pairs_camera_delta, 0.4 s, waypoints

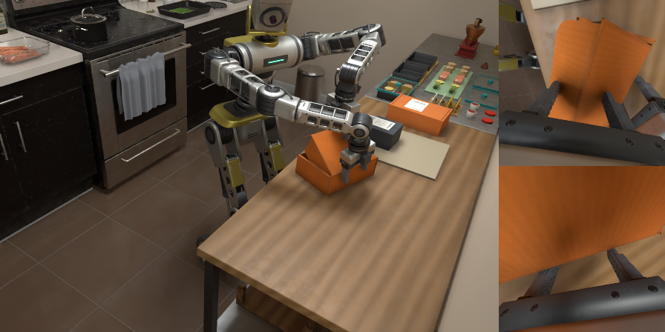R 353 23 1403, 9 69 72, 80 -48 36, 79. L 301 -122 1443, -9 82 57, 60 50 -63, 71. Base. Camera 1684, 7 -83 -56

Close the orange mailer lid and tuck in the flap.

R: position x=-1 y=-1 z=+1 rotation rx=+0.6 ry=-0.1 rz=+0.2 | L: position x=+0 y=+6 z=+2 rotation rx=-3.1 ry=+2.6 rz=-1.3 grip=-16 | base forward=+0 left=+0 turn_left=+0.0
